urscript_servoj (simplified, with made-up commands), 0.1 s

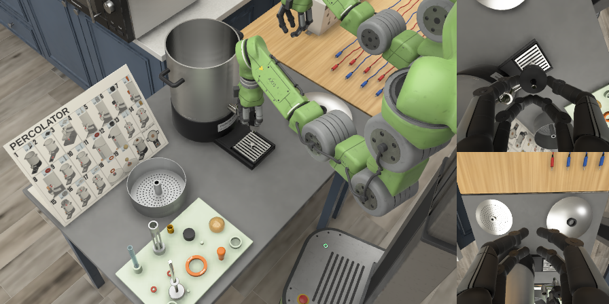R joints 23 -8 91 29 123 144 -65, 494 -370 269, 0 0 -100, -97 26 0, 12, tips 19 -14 146, 18 14 147, -18 14 147, -18 -14 146. L joints -30 -2 75 27 43 -124 22, 490 -39 176, -1 0 -100, -62 78 1, 36, tips 19 26 146, 18 -26 146, -18 -4 145, -18 5 145. Torso joints 812. Base. Camera 137 813 1256, 26 -53 -81, -89 -45 1
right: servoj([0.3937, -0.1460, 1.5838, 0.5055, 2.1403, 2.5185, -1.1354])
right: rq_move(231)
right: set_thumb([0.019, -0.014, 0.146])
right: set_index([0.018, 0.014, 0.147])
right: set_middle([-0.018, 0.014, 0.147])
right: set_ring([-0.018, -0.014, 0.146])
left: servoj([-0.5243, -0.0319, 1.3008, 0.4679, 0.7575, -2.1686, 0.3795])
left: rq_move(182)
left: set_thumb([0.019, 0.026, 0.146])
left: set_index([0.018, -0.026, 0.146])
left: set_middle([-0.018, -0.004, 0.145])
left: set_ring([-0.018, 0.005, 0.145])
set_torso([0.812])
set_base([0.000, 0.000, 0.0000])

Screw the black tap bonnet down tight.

right: servoj([0.3941, -0.1499, 1.5873, 0.5067, 2.1397, 2.5199, -1.1366])
left: servoj([-0.5361, 0.0056, 1.2186, 0.5384, 0.7787, -2.2016, -0.1291])
left: rq_move(212)
left: set_thumb([0.019, -0.005, 0.131])
left: set_index([0.018, 0.020, 0.121])
left: set_middle([-0.018, 0.037, 0.112])
left: set_ring([-0.018, -0.034, 0.113])
